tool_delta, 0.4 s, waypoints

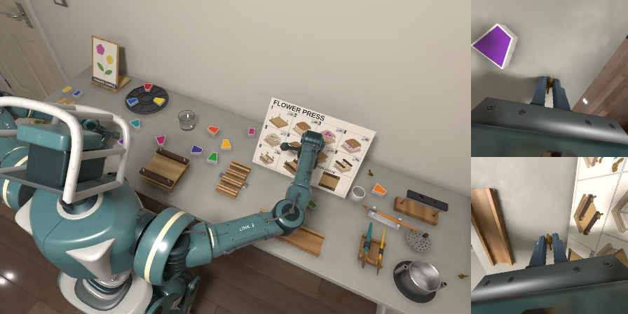R 288 930 652, 1 100 0, 20 0 98, 14. L -533 1033 816, -1 100 0, -28 -1 -96, 14. Base. Camera 1046, 3 78 62, 100 -4 0

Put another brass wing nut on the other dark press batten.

R531500500500500496486 L500501490500500499486 B500500500
